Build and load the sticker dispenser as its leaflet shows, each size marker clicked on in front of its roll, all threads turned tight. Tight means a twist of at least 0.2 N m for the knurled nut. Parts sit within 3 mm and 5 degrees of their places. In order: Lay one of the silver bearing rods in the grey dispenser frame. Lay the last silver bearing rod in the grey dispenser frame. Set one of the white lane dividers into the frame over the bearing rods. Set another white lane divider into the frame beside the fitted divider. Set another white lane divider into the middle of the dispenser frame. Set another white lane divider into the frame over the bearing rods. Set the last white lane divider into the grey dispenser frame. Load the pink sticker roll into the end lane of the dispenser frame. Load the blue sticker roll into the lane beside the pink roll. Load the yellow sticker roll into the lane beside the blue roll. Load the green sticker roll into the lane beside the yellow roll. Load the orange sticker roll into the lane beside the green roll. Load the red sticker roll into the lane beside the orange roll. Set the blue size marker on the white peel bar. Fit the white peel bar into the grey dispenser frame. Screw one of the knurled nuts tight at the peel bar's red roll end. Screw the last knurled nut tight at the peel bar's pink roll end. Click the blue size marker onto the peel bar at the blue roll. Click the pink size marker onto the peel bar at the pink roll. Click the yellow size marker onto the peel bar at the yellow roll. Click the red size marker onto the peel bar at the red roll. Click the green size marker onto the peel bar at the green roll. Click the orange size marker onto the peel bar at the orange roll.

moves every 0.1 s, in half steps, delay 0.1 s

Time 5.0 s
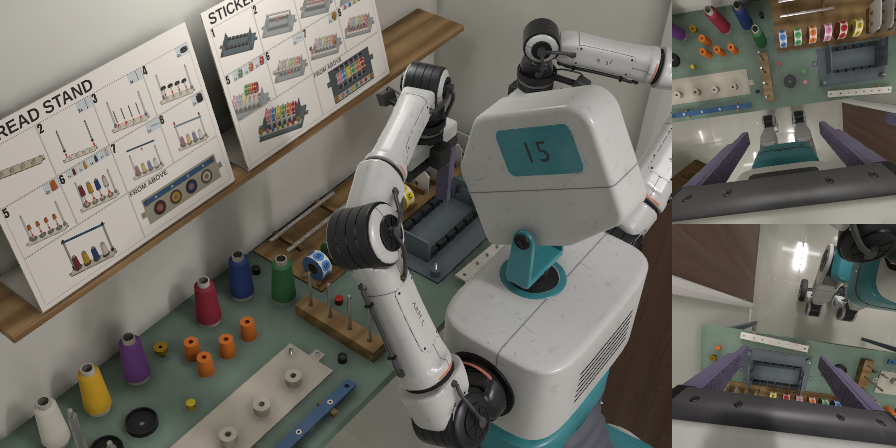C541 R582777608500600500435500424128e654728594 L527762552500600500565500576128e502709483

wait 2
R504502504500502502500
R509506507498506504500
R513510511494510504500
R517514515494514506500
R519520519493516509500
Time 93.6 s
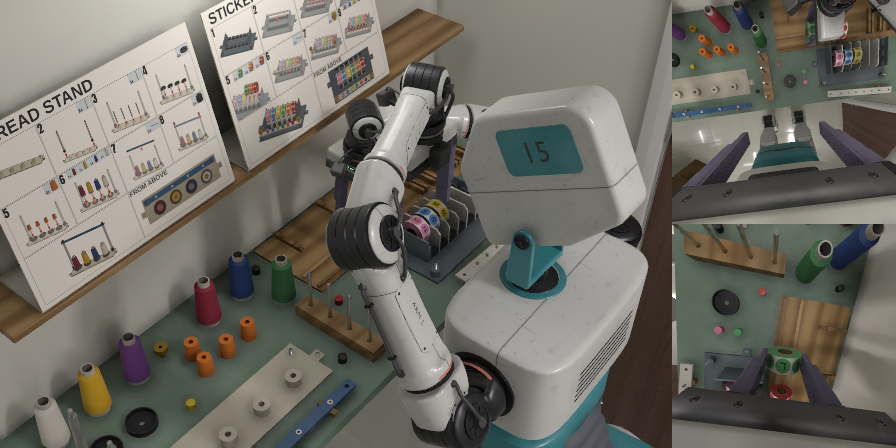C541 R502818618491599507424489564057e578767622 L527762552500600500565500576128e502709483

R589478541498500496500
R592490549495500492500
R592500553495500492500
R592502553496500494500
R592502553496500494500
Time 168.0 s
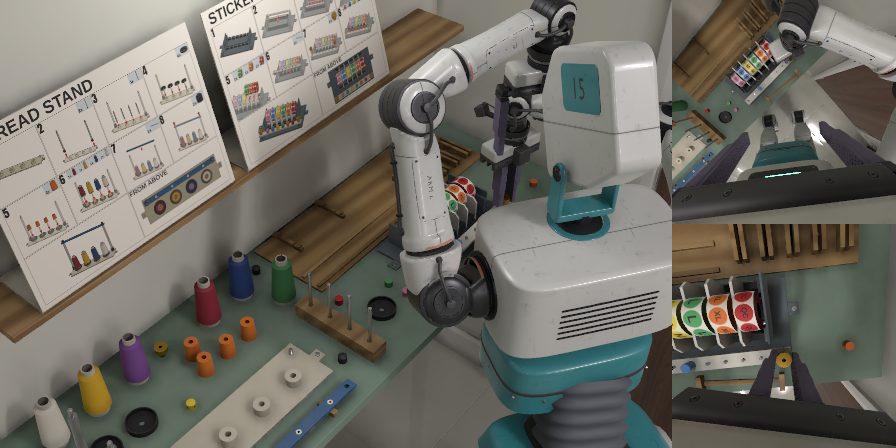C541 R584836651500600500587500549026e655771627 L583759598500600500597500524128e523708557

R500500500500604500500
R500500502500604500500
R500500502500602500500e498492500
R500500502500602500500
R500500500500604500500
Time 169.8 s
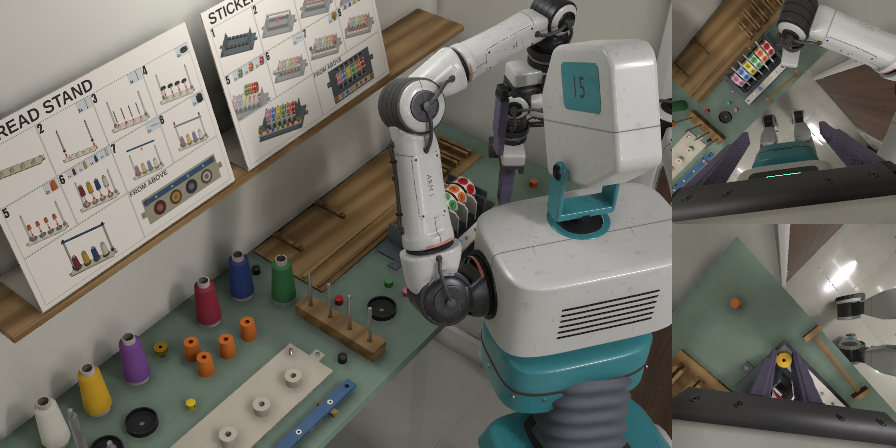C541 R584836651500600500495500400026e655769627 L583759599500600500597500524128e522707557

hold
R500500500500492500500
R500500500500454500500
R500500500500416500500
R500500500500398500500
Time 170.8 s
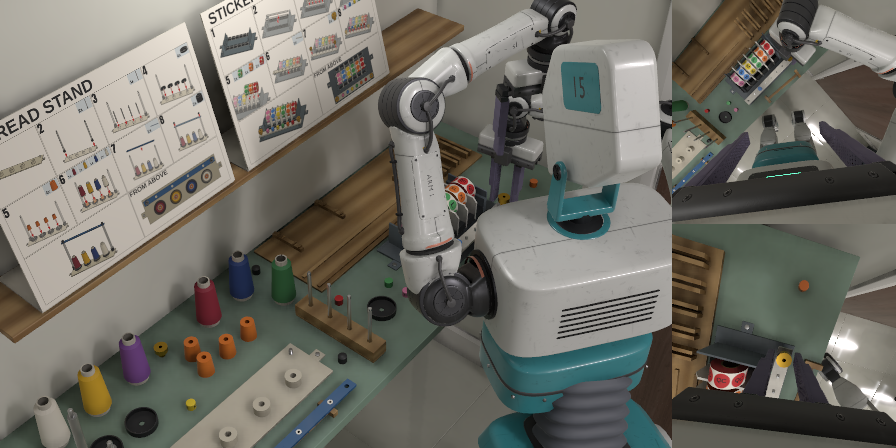C541 R584836651500600500589500454036e655770627 L583759599500600500597500524128e522707557

R500500500500394500500
R500500500500394500500
R500500500500392500500
R500500500500392500500e500498500
R500500500500394500500
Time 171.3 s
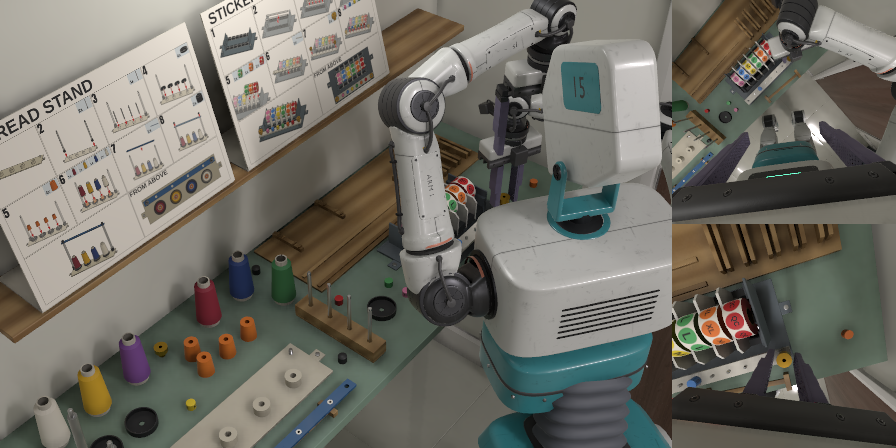C541 R584836651500600500586500551036e655771627 L583759599500600500597500524128e522707557

R500500500500394500500
R500500500500392500500
R500500502500392500500
R500500500498394500500
R500500500498402500500
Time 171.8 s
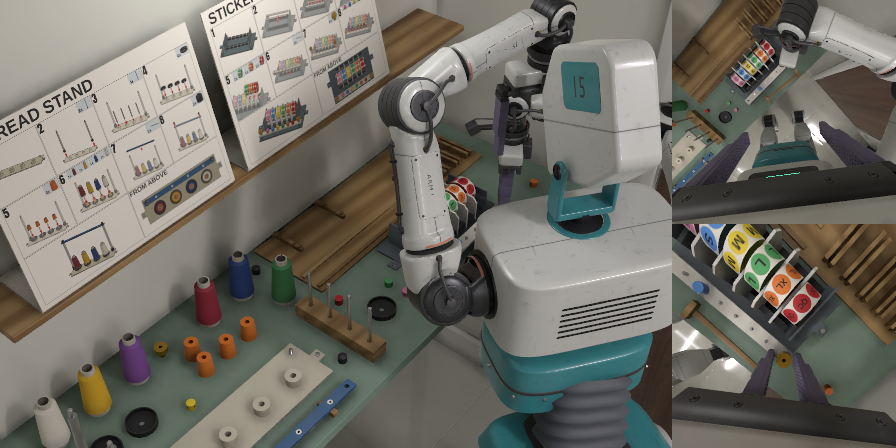C541 R584836651500600501502499600036e655771627 L583759599500600500597500524128e522707557

R500500500500438500500
R500500500500478500500
R500500500500496500500
hold
R500500500500500500464
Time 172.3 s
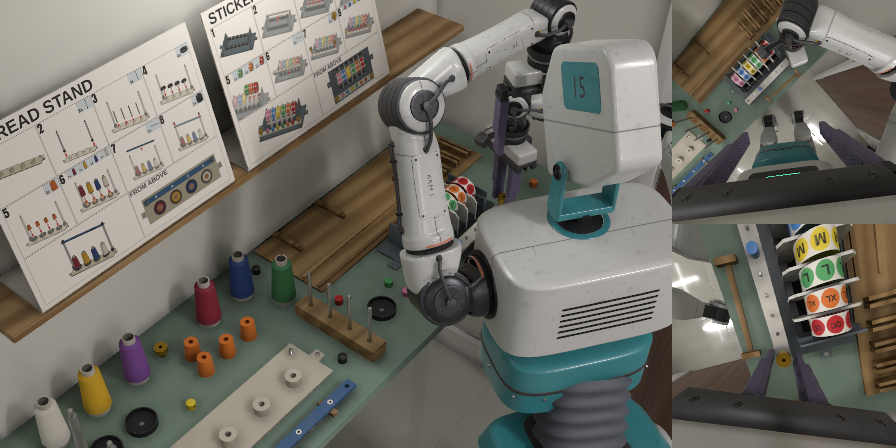C541 R584836651500600500456500590036e655772627 L583759599500600500597500524128e522707557

hold
hold
hold
hold
hold
R500500500500508500500
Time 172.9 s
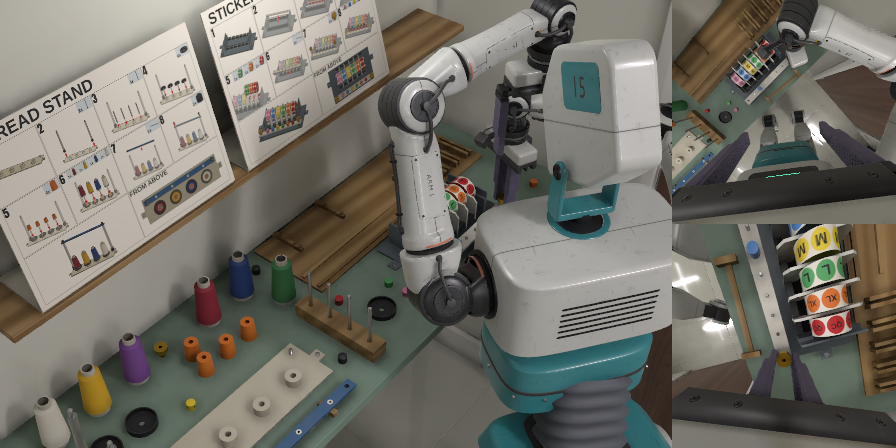C541 R584836651500600500456500590025e655772627 L583759598500600500597500524128e522707557

R500500500500544500500
R500500500500582500500
R500500500500600500500
R500500500500604500500
R500500500500604500500e500494500
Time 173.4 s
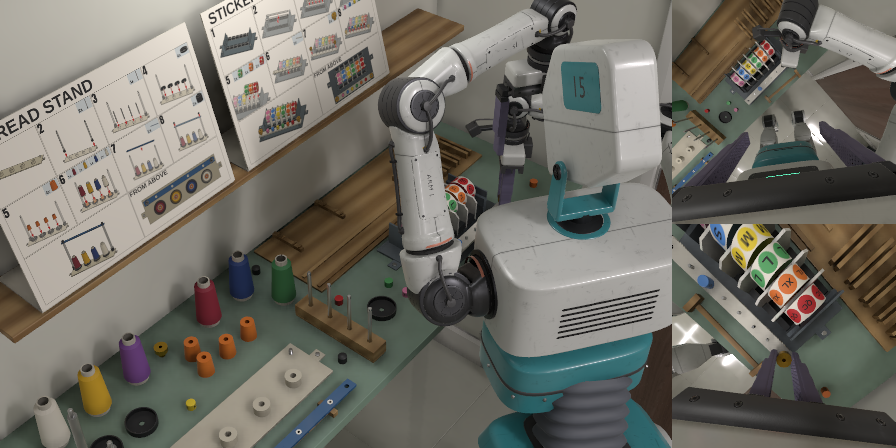C541 R584836651500600500516500599025e655772627 L583759599500600500597500524128e522707557

R500500500500602500500
R500500500500602500500
R500500500500604500500
R500500500500604500500
R500500500500604500500
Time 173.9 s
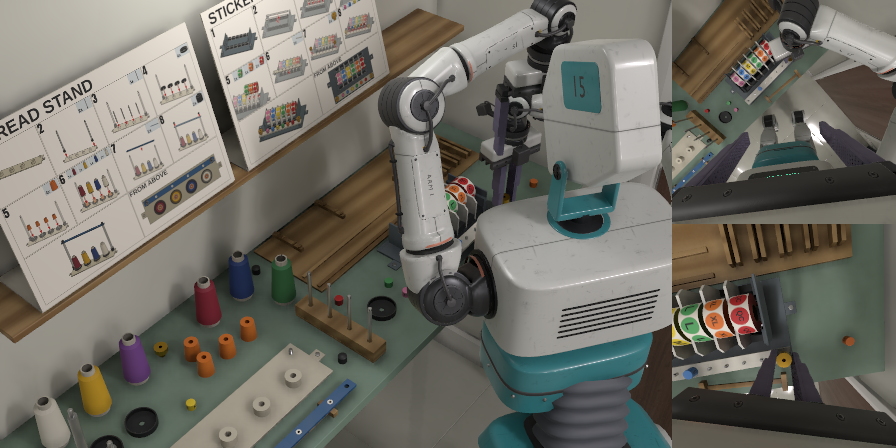C541 R584836651500600500591500542025e655771627 L583759599500600500597500524128e522707557

R500500500500604500500e496490500
R500500500500604500500
R500500500500604500500
R500500500500596500500
R500500500500562500500
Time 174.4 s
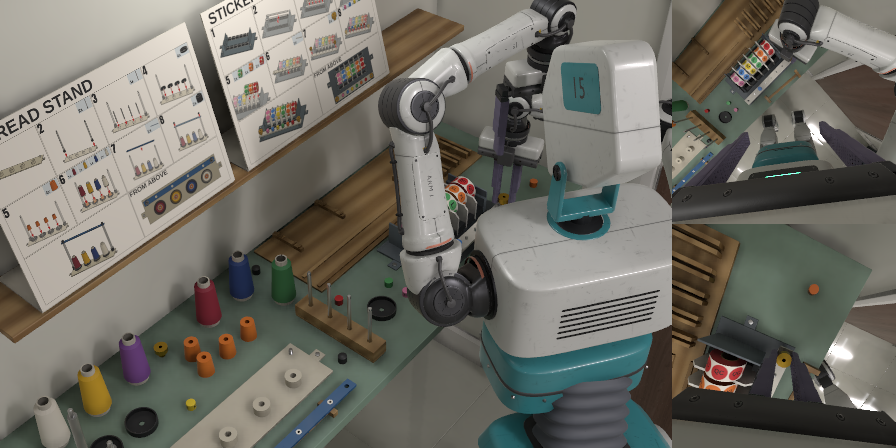C541 R584836651500600500587500450024e656770627 L583759599500600500597500524128e522707557

hold
hold
hold
L500488500
L500478500
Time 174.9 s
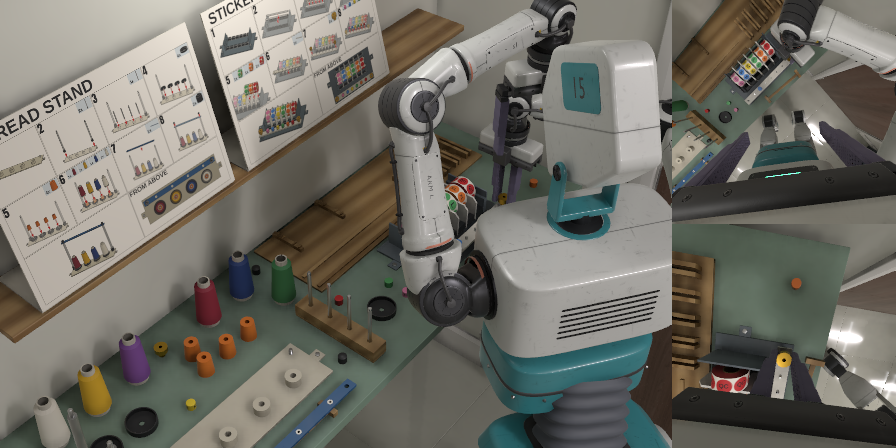C541 R584836651500600500577500436024e656769627 L583759599500600500597500524128e522707557

L500484500
hold
hold
R500500502500504500512
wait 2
L500500500
hold
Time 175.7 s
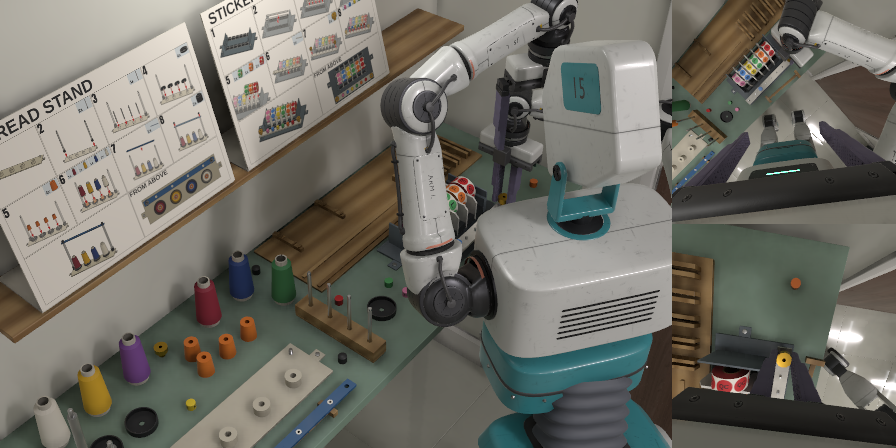C541 R584836651500600500577500436024e656769627 L583756598500600500597500524128e523707557

hold
R500496498
R500472498
R500446500
R500430500
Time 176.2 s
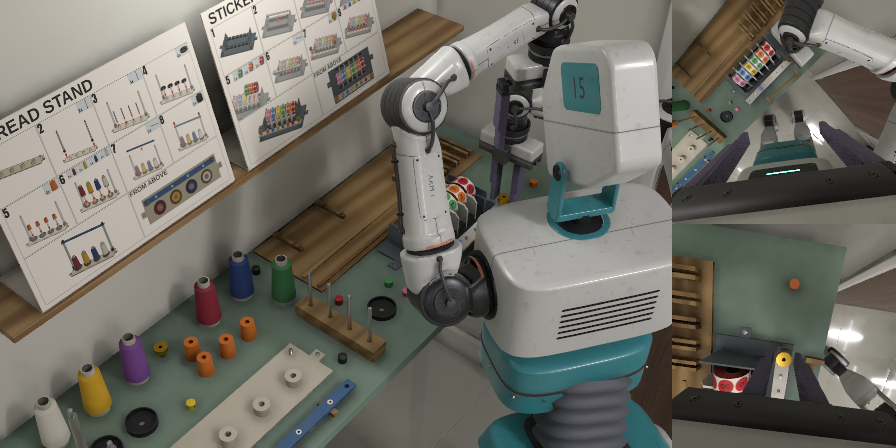C541 R584834651500600500576500435036e656768627 L583756599500600500597500524128e523707557

R500426498
R500436500
R498452500
R498474500
R500492500
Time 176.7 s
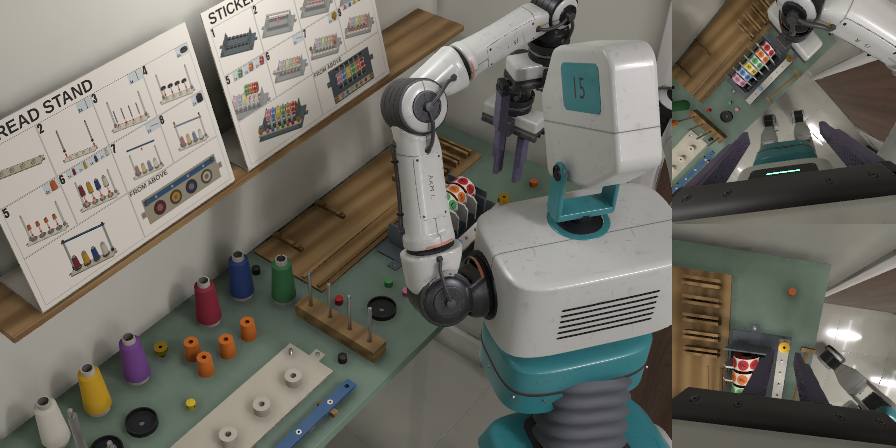C541 R584817651499600500576501435036e654760626 L583756598500600500597500524128e523707557

hold
hold
B500500505
B500500519
B500500537
B500500550
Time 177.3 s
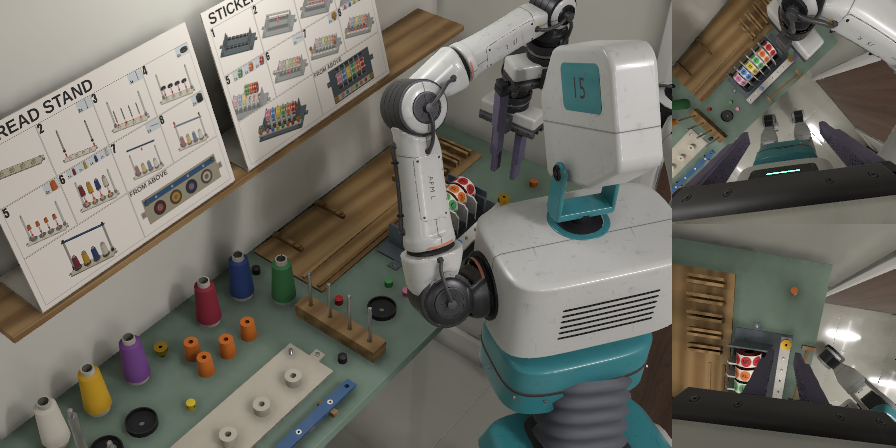C541 R581816650499600500577501436036e652760627 L582756598500600500596500527128e523707555

R496500498 B500500554
L498500500 B500500549
R500500500500498500500 B500500534
R502500502 B500500515
R504500502500500500500 L504500500
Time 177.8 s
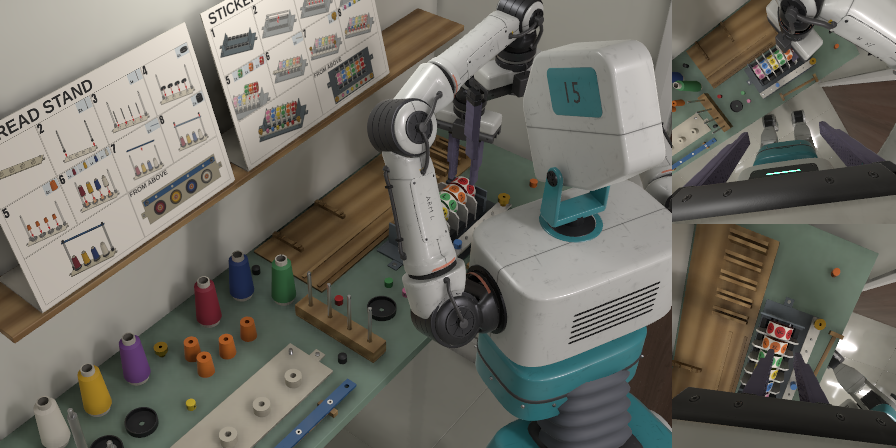C541 R558816646500600500587500452036e632760635 L568756595500600500590500543128e518707542

hold
hold
hold
L465516491502496502460
L430534481504492506460
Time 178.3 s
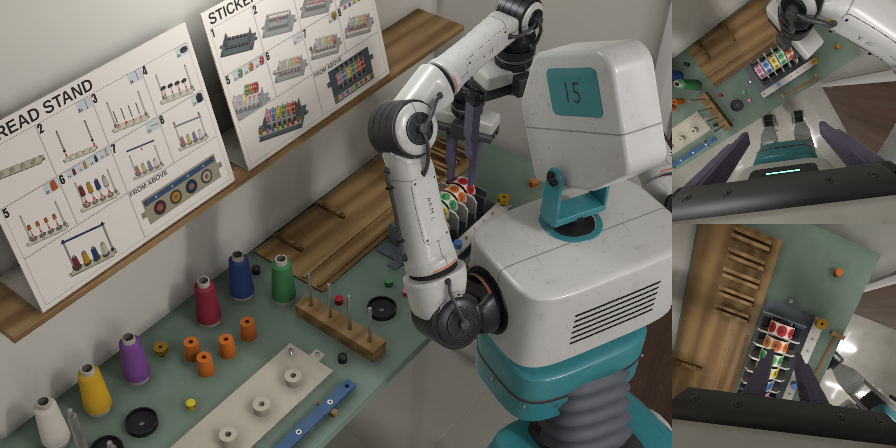C541 R558816646500600500588500452036e632760636 L568757594500600500590500544128e515707540

L408542475506490506460e428506449
L404544473506488506500e427508441
L402546471507488508460e429514441
L400546472507488508460
L400546472507488508465e423540458
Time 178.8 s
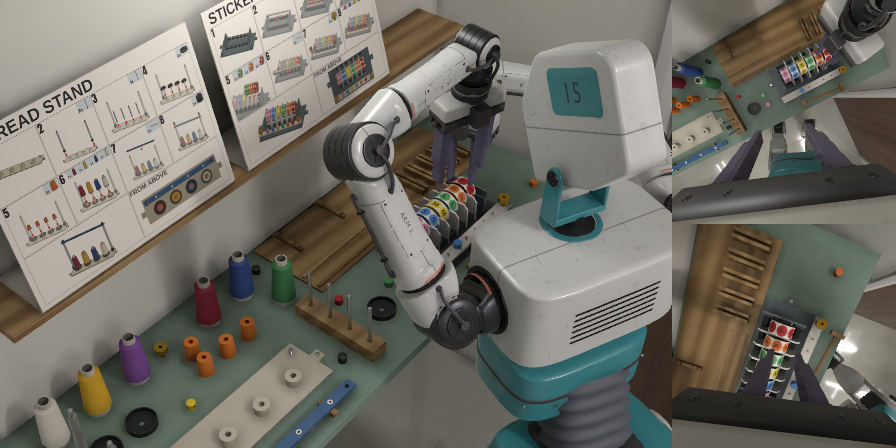C541 R558816646500600500588500452036e632760636 L542769587494600506585502553061e495711525

L402546473505488508500
L402546473505488508500
L402546471507488510500
L400546472507488510500
L400546472507488508500
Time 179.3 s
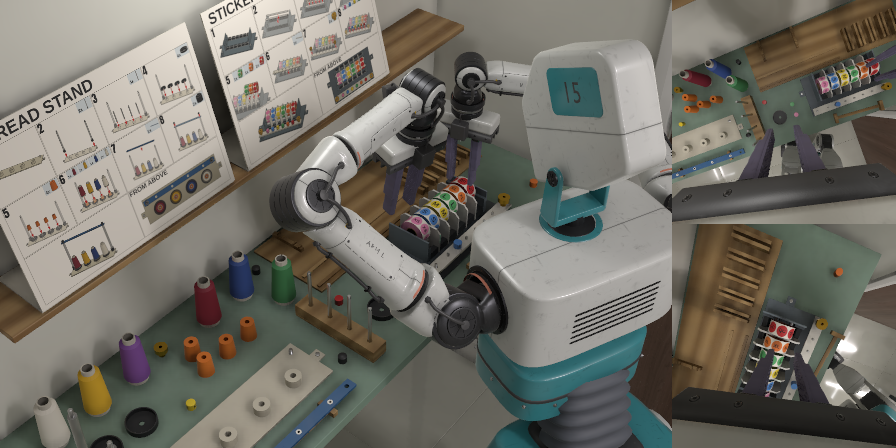C541 R558816646500600500588500452036e632760636 L515782579486598512578503562036e476725511

L400546472507488508500
L402546471507486508500
L402546473505486508500
L400546474505488510500
L400544472507488510500
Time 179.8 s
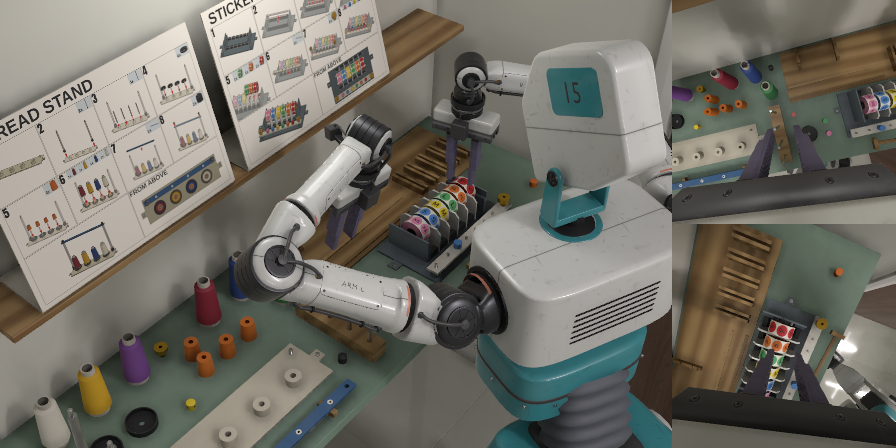C541 R558816646500600500588500452036e632760636 L488794572479597516570503571036e465746495

L402544471507488510500
L400544472507488508500
L400546472507488508500
L397546470505486510500
L400544472505486510500
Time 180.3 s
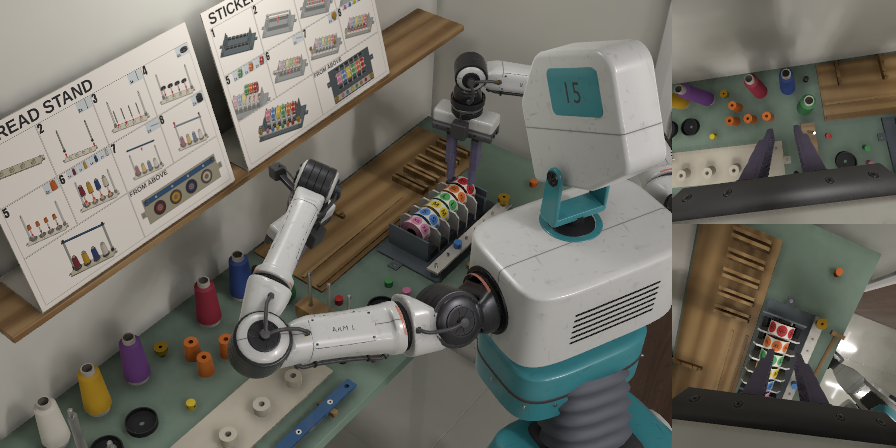C541 R558816646500600500588500452036e632760636 L463806565472594519562503578036e463766483

L398544474507488510500
L398544472507488510500
L397544470507488508500
L398544472507488508500
L398544472507488510500
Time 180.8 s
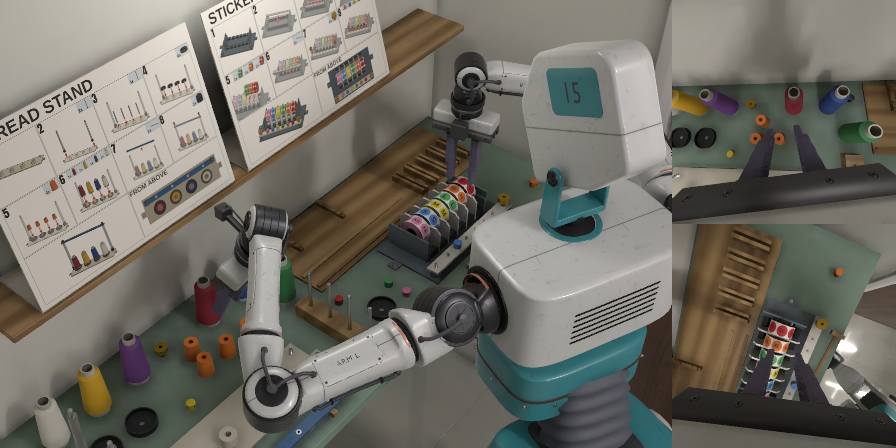C541 R558816646500600500588500452036e632760636 L433820556463590521552501586036e468785471

L400544474507488510500
L410548481507490508500
L425550492504492506500
L450542500
L472528504e494482504
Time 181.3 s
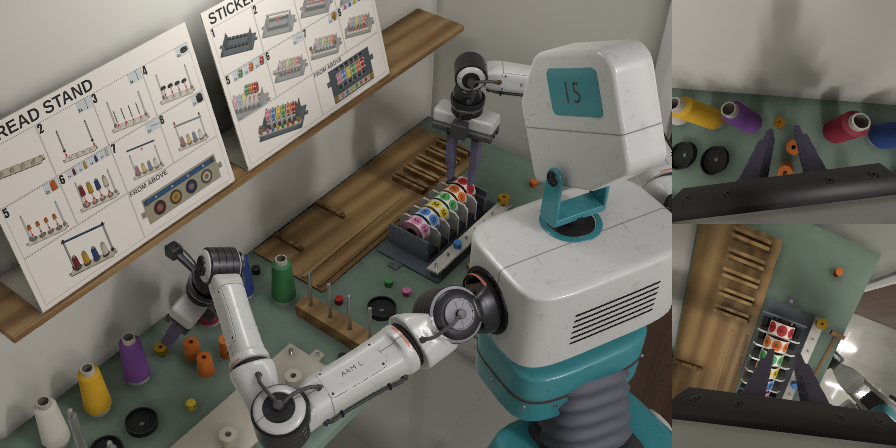C541 R558816646500600500588500452036e632760636 L412832551456587521544500590036e470787468

L488512505e496484502
L496504504e498488500
Le500498500
hold
hold
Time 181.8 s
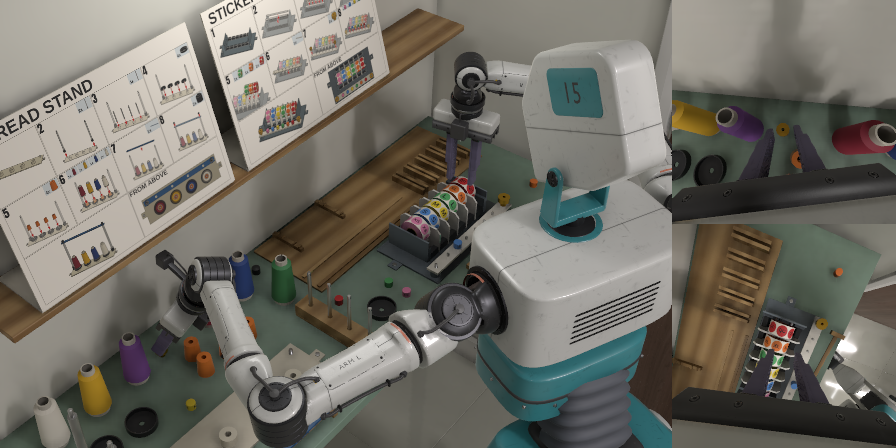C541 R558816646500600500588500452036e632760636 L408836551455587522544500590036e469784469

hold
L490512503
L482524505
L482528505
L486524505
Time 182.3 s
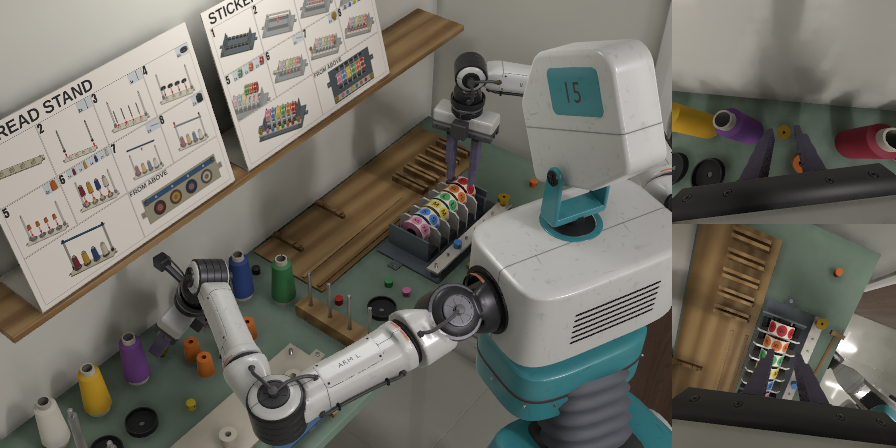C541 R558816646500600500588500452036e632760636 L406839552455587521544500590036e469783470

L492514505
hold
hold
hold
L500500500500500502464
hold
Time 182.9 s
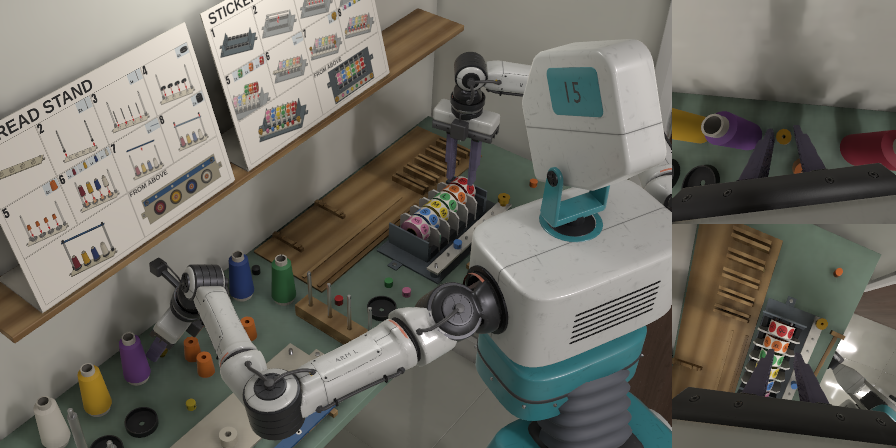C541 R558816646500600500588500452036e632760636 L404842553455587521544500590036e468782471

hold
hold
hold
hold
L502480498
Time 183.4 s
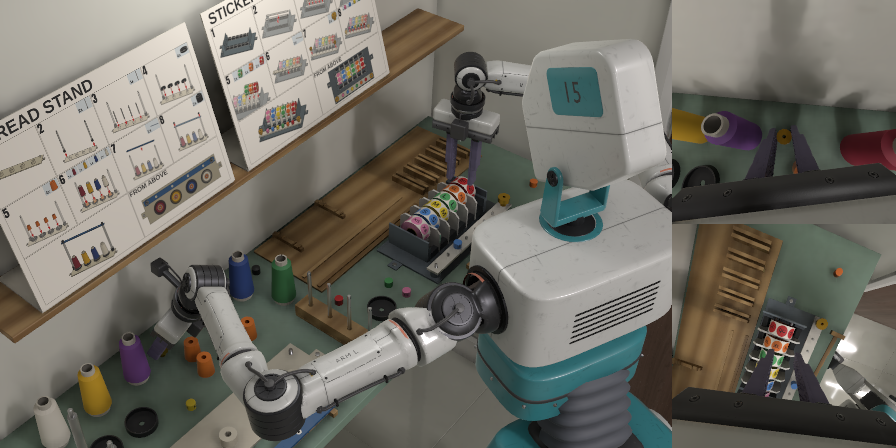C541 R558816646500600500588500452036e632760636 L404842553455586522544500590026e468782471

L506448498
L522428500
L546430504
L567440513
L578452522
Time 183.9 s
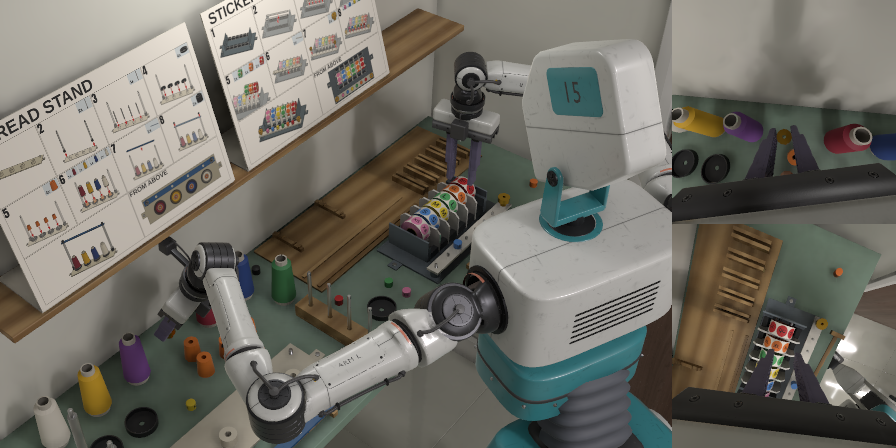C541 R558816646500600500588500452036e632760636 L411827553454586522544500590026e469783470

L582458528500500498500
L584460530
L585460532
L589462531
L591464535500502500500
